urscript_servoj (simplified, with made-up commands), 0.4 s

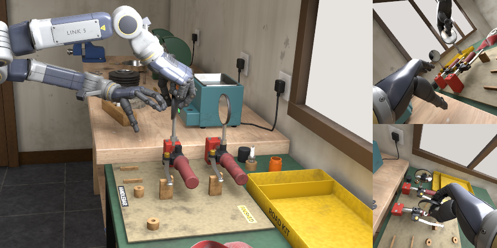R joints -64 67 77 83 -63 -60 19, 598 -44 234, 12 22 -97, 87 -49 0, 11, tips 15 32 124, 24 58 126, 6 59 125, -10 42 56, -22 41 51. L joints 44 42 -62 45 -50 59 74, 612 164 125, 39 -59 -71, -39 59 -71, 96, tips 15 12 123, 21 -106 124, 4 -106 125, -13 -107 122, -28 -104 102. Torso joints 718. Base. Camera 110 -1009 544, 45 83 -32, 89 -46 4
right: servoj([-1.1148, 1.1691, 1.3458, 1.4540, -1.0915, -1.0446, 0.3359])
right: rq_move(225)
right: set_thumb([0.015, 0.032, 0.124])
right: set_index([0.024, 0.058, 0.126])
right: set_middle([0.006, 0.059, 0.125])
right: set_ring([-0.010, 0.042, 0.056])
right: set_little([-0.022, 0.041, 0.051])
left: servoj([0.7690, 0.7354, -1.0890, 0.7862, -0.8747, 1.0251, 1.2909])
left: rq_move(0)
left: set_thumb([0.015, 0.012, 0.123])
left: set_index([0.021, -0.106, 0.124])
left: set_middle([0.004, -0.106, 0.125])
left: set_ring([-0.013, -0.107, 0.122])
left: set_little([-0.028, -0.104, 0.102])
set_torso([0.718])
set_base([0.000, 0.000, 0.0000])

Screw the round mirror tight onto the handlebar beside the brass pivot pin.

right: servoj([-1.0685, 1.2019, 1.2996, 1.2450, -1.2431, -1.0054, 0.5847])
right: rq_move(255)
right: set_thumb([0.017, 0.045, 0.120])
right: set_index([0.022, 0.052, 0.123])
right: set_middle([0.006, 0.053, 0.122])
right: set_little([-0.021, 0.041, 0.051])
left: servoj([0.7721, 0.7344, -1.0909, 0.7925, -0.8768, 1.0230, 1.2943])
set_base([0.000, 0.000, 0.0004])
